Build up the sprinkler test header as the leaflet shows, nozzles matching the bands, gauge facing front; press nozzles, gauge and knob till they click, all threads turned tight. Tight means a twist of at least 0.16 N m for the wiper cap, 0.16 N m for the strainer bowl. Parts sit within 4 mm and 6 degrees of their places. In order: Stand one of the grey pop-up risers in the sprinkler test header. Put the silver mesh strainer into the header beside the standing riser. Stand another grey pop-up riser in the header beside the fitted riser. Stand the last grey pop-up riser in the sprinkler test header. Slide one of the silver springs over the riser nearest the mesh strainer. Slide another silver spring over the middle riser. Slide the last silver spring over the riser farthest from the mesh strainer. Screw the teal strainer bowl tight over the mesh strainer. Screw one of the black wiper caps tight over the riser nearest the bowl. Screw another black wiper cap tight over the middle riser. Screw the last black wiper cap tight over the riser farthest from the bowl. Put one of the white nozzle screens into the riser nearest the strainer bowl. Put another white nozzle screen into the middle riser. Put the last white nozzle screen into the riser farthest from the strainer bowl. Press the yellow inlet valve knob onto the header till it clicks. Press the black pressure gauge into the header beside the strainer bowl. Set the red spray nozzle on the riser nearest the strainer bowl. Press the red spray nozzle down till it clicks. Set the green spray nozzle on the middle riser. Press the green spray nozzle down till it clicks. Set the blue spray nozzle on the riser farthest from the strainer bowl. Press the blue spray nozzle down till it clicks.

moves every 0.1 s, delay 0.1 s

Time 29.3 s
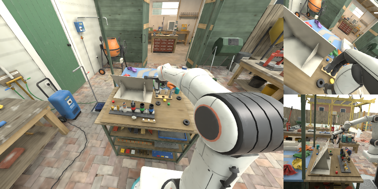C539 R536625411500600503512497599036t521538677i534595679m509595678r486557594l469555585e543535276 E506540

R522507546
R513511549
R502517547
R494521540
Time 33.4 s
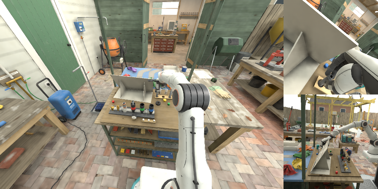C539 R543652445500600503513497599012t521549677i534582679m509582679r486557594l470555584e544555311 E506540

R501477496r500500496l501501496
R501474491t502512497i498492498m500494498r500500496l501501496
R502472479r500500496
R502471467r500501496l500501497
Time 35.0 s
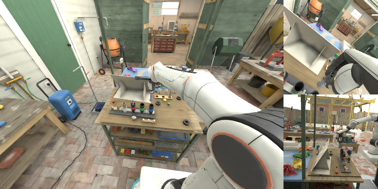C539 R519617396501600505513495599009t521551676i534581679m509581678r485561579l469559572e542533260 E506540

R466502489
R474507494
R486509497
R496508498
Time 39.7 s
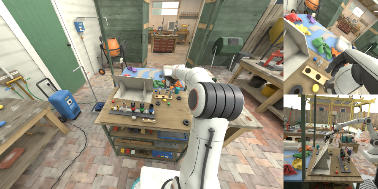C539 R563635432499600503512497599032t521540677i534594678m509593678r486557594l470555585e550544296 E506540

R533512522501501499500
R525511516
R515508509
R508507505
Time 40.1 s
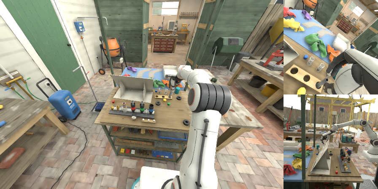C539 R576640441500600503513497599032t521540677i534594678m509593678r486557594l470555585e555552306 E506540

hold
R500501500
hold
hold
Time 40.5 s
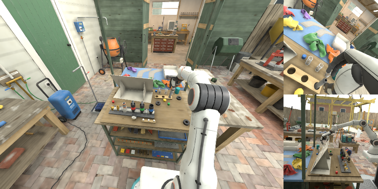C539 R578642442500600504513496599032t521540677i534594678m509593678r486557594l470555585e556553308 E506540

R499506498
R499513498
R499518498
R500518499500500499500
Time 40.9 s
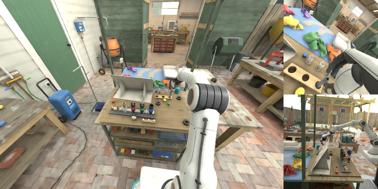C539 R577646442500600503513496599032t521540677i534594678m509593678r486557594l470555585e556553309 E506540

R500514499
R500510499
hold
hold
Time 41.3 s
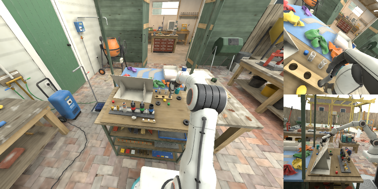C539 R577652442501600503513497599032t521540677i534594678m509593678r486557594l470555585e556555310 E506540

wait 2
R500500499t500503500i500497500m500497500
Rt500506500i500495500m500495500
Ri500495500m500495500
Rt500505500i500495500m500495500
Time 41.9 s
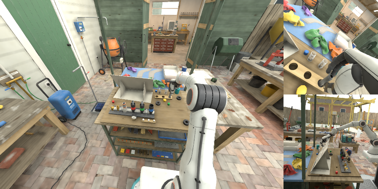C539 R577652442501600503513496599027t521543677i534591678m509590678r486557594l470555585e556555310 E506540

Rt500505500i500495500m500495500
Rt500505500i500495500m500495500
Rt500505500i500495500m500495500
Rt500500499i500495500m500499500
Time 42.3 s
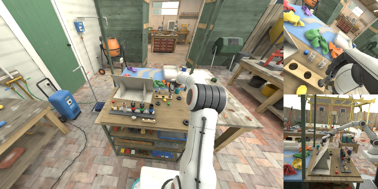C539 R577652442501600503513496599014t521549677i534585678m509584678r486557594l470555585e556555310 E506540

Rt500502500i500499500m500499500
R500498499t500507498i499498499m500497498r500500499l500500499
R500492499t501512497i499497499m500495498r500500496l501500496
R500484499
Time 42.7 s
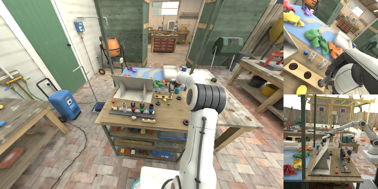C539 R577652442501600503513496599012t521549677i534582678m509583678r486557594l470555584e556555310 E506540

R498477496i499495498r500500496l501501496
R494473493r500500496l501501496
R485469485500501500500r500500496
R477470476r500501496l500501497
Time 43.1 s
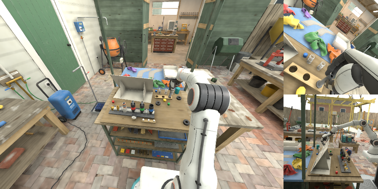C539 R576643441501600504513496599011t522551677i534582678m509583678r486557588l470556579e555552307 E506540

R470471469500501500500m499494498r500501496l500501497
R468475467499502500500t501511497r500501496l500501497
R466478466t501513496i499494498m500493497r500501496l500501497
R465479465499502501500
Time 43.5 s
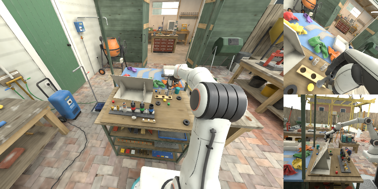C539 R565631429501600505515495599010t522551677i534582678m509582678r486557583l470558575e550542293 E506540

R465481465499502501500r499502498l500501498
R464482464499502500500l500501499
R464484464498502500500r499502499
R464485464
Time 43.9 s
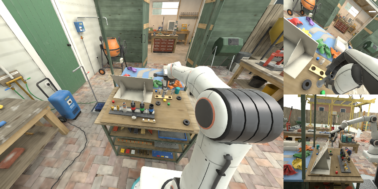C539 R550623415502600505518495598010t522551677i534582678m509582678r486559580l469559572e545536277 E506540

R465487464499501501500r500502499
R465489463499502501500
R465492464
R468496468498501501500
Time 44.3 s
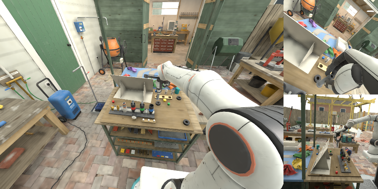C539 R534617399501600505521495598010t522551677i534582678m509582678r486561580l469559572e543533261 E506540

R475502475
R482507482
R490510490
R497509496
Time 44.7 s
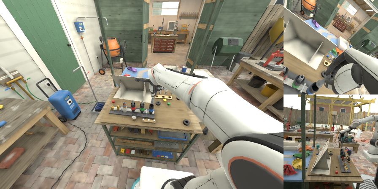C539 R523617388501600504522495597010t522551677i534582678m509582678r486561579l469559572e544532253 E506540

R500506498
hold
hold
hold
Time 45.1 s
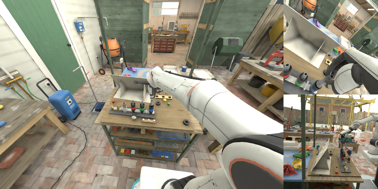C539 R522620387501600504522496598010t522551677i534582678m509582678r486561579l469559572e544532253 E506540

hold
R501501500500500499500
R500503500
R500505500501500499500t499512496
R500505499501500499500
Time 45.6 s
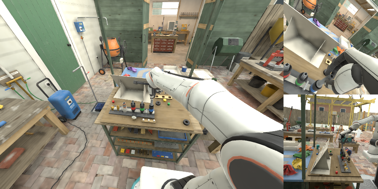C539 R522621387502600504522496597010t522551677i534582678m509582678r486561579l469559572e544532254 E506540

R500504499
R501504499
R501504499
R501504499
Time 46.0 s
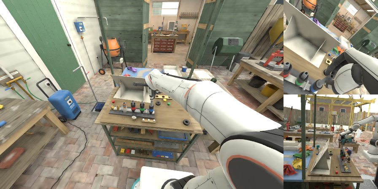C539 R522623387503600504522495597010t522551676i534582678m509582678r486561579l469559572e544532254 E506540

hold
hold
hold
R500506500
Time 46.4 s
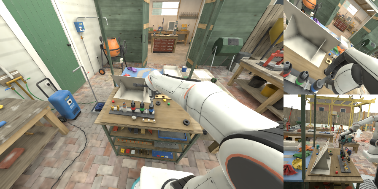C539 R522624387503600504522495597010t522551676i534582678m509582678r486561579l469559572e544532255 E506540

R500513500
R501520499
R501524499
R501524499
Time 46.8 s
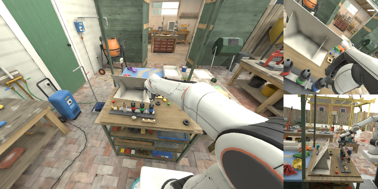C539 R522631387503600504522496598010t522551676i534582678m509582678r486561579l469559572e543532257 E506540

R501521499
R501514499
R501508500
R500503499
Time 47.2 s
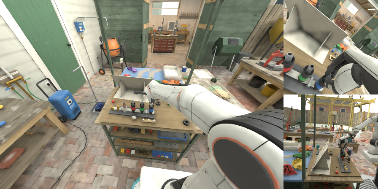C539 R522639387503600504522495598010t522551676i534582678m509582678r486561579l469559572e542533260 E506540

hold
hold
R501499500
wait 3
R501499500
hold
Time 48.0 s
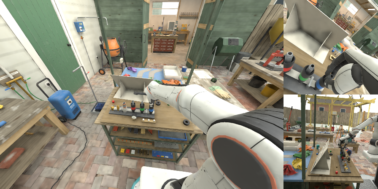C539 R522640388503600504522495597010t522551676i534582678m509582678r486561579l469559572e542533260 E506540

hold
hold
R501499499t500506498i499497499m500496498
Rt500501500i500499500m500499500
Rt500499500i500501500m500501500
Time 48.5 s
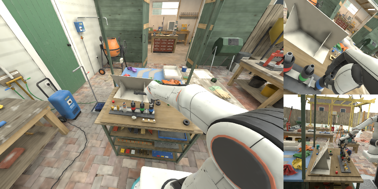C539 R522640388503600504522495597010t522551676i534582678m509582678r486561579l469559572e542533261 E506540

R501497499t500499500i500502500m500502500
R501491499t500498500i500503500m500503500
R501484499t500498500i500503500m500503500
R501479499t500492500i500508500m500508500r500498505l501498504
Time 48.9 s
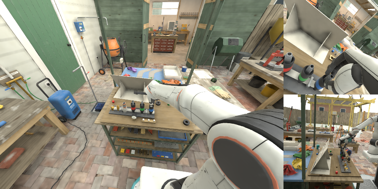C539 R522638388503600504522495597015t522548677i534584678m509585678r486561579l469559572e542533260 E506540

R502478501t500490500i500510500m500510500l500498504
R506480507r500496506l501497508
R512484514500501500500i499504500r500498507l500499505
R518489526500502500500r500499506l501500504
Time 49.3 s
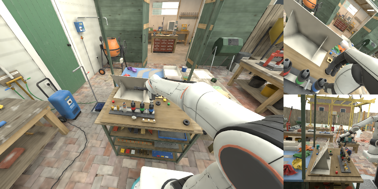C539 R523629389503600504522495597034t522539677i534594678m509595678r486558585l469557577e543533258 E506540

R523495536500503500500r500501505l501500502
R526500543500503500500r500500503l501500502
R526504544500503500500r500500503l500500502
R524506544501504500500l500500502
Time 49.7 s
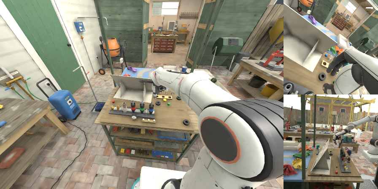C539 R532627404502600503525496597037t522538677i533595678m509596678r486557592l470556582e542534270 E506540

R523508545502504500500
R521509545502504500500l501499501
R520511546501505500500
R518512545501505500500
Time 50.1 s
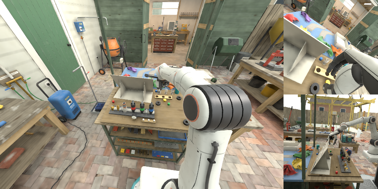C539 R542631423502600502531497595037t522537677i533595678m509596678r486557594l469556584e542540289 E506540

R518513546502504500500
R516514546502504500500
R514515546502504500500
R512518544502503500500
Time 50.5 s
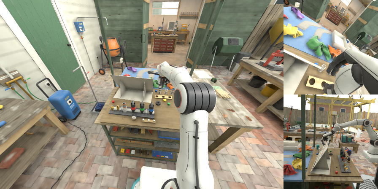C539 R549637443501600501537498593037t522537677i533595678m509596678r486557594l470555584e543552308 E506540

R509519540502503500500
R507518532
R504517524502502499500
R502513513
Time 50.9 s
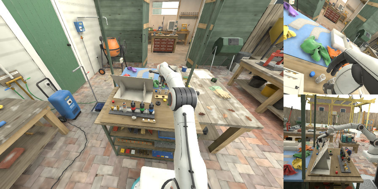C539 R553645461501600501540499591037t522537677i533595678m509596678r486557594l470555584e544569324 E506540

R501509505
R501503501
hold
hold
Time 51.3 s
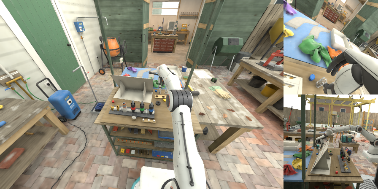C539 R554650465502600502542497591037t522537677i533595678m509596678r486557594l470555584e544574327 E506540

hold
hold
R500499499
R499499499
hold
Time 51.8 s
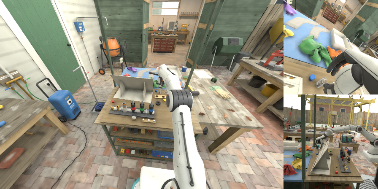C539 R554650465502600503542497591037t522537677i533595678m509596678r486557594l470555584e544573327 E506540

hold
hold
R500505498500500501500
R500511498
R501516498
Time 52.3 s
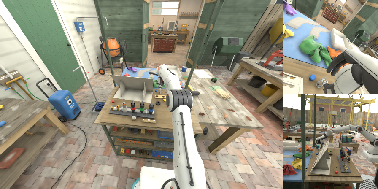C539 R553650465501600503542497591037t522537677i533595678m509596678r486557594l470555584e544573327 E506540

R501515499
R500512499
R500507499
R500502499
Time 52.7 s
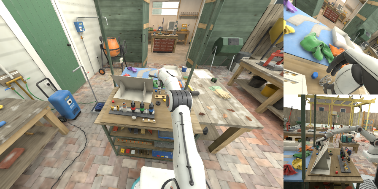C539 R553657464501600502542497591037t522537677i533595678m509596678r486557594l470555584e544575328 E506540

hold
hold
hold
Rt500506500i500495500m499494500
R501499499
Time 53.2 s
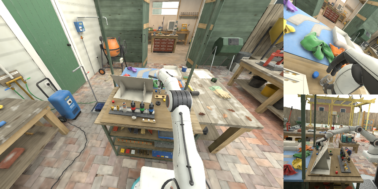C539 R553658464501600503542497591036t522538677i533595678m509596678r486557594l470555584e544575328 E506540

Rt500505500i500495500m500494500
Rt500505500i500495500m500494500
R500499499t500504500i500495500m500494500
Rt499505500i500495500m500494500
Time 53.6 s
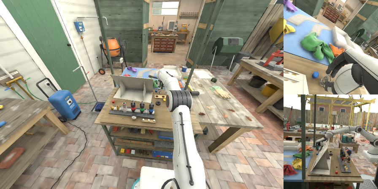C539 R553658464501600503542497591021t522545677i533588678m509587679r486557594l470555584e544575328 E506540

Rt499500500i500498500m500499499
Rt500505498m500497498r500500499
Rt501509497i500498499m500496498r500500496l500501497
R501498498t501512497i499496499m500494498l501501496
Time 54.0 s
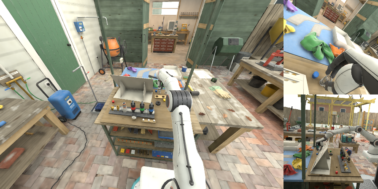C539 R553658464501600503542497591019t522545677i534586678m509586678r486557593l470555584e544575328 E506540

R501491498i499496498r500500496
R500483499i499495498r500500496l501501496
R500478498r500500496
R500477494r500501496l500501497
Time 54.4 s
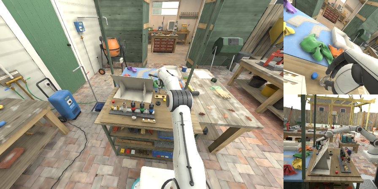C539 R553654464501600503542497591018t522546677i534586678m509585678r486557588l470557579e544574328 E506540

R501476482r500501496l500501497
R500474470500499500500
R497473460r499501496l500501497
R494475454499499500500
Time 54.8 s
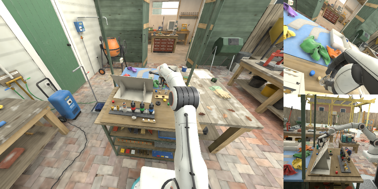C539 R553644455501600504541496591018t522546677i534586678m509585678r486558583l470558575e544564320 E506540

R490478451499499500500
R486480451499499500500r500502498l500501498
R482480451499498500500
R479480453498498500500
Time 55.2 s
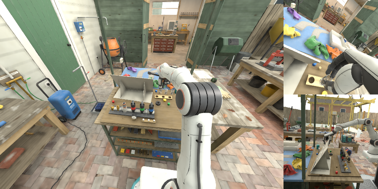C539 R548634435501600505540495592018t522546677i534586678m509585678r486559580l469559573e543547301 E506540

R475481455
R471482457498498500500
R467483459
R465483462498498500500
